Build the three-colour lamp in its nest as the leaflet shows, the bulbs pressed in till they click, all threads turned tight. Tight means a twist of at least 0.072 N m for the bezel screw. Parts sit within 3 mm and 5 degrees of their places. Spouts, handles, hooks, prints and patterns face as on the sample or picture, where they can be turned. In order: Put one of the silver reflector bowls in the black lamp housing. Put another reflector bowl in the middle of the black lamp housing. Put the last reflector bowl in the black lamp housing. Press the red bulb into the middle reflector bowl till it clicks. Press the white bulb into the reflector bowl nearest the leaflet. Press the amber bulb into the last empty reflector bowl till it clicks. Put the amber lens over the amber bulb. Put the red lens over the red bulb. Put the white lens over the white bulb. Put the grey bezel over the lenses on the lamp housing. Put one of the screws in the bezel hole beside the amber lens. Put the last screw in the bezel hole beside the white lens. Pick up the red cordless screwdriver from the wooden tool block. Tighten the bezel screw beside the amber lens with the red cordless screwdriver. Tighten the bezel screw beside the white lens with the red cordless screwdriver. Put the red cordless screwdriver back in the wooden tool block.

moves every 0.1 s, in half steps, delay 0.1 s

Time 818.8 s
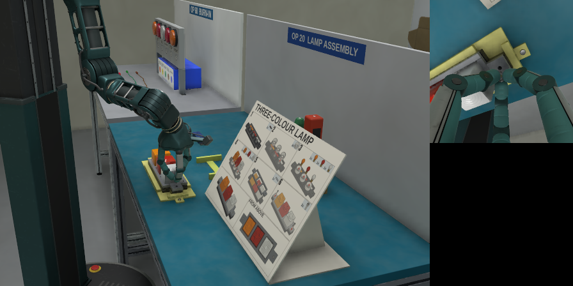C521 R473636550498600506434503425005t500489652i509505652m491505652e417570580

Ri495496497m505495497
Ri495496497m505495497
Ri495496497m505495497
Ri495496497m505495497
Ri495496497m506495497
Ri495496497m506495497
Ri495496497m506495497
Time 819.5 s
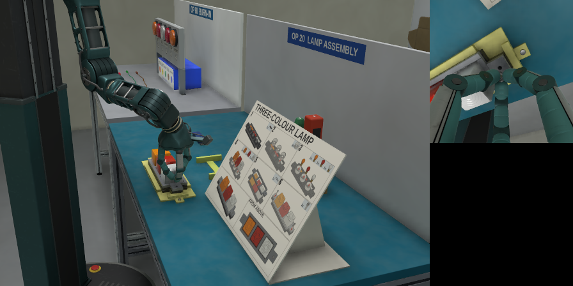C521 R473636550498600506434503425005t500489652i509505652m491505653e417570580

Ri495496497m505495497
Ri495496496m505495496
R502506501i495496497m505495496
R501510503i495496497m505495496
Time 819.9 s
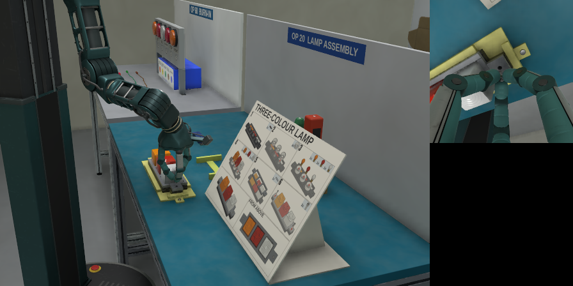C521 R473637550498600506434503425004t500489652i509505652m491505652e417570580

R501512503i495496498m505495497
R500514500i495496497m505496497
R501512498i495495497m505496497
R498510499i495495497m505496497
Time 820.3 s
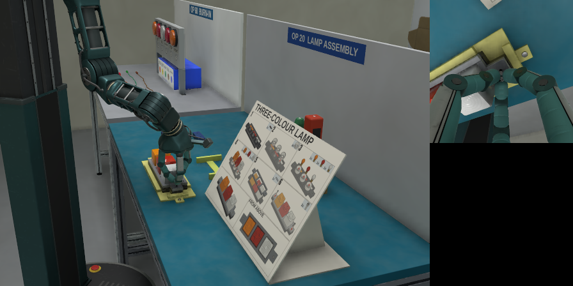C521 R473639550498600506434503425005t500489652i509505652m491505652e417570579

Ri495496497m505495497
Ri495495497m505495497
Ri495495497m505495497
Ri495495497m505495497
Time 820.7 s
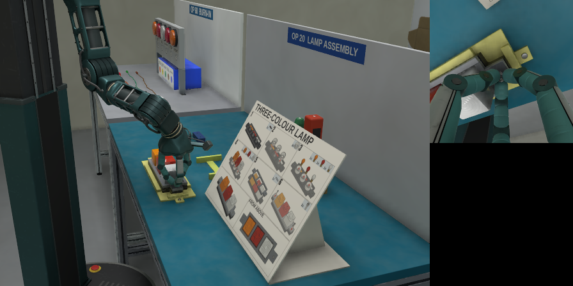C521 R473640550498600506434503425005t500489652i509505652m491505652e417570579

Ri495495497m505495497
R501502498i495495497m505495497
R499504497i495495497m505495497
R498506499i495495497m505495497
R498508499i495495497m505495497
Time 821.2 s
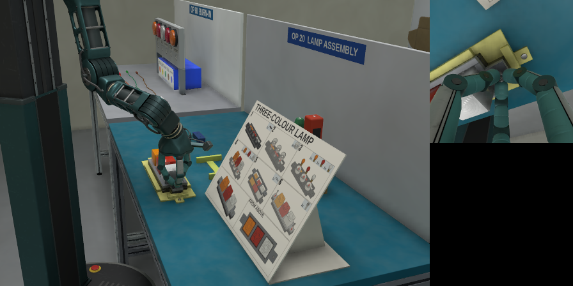C521 R473641550498600506434503425005t500489652i509505652m491505652e417570579

R499506502i495495497m505495497
Ri495496497m506495496
R501502503i495496497m506495496
Ri495496497m506495496
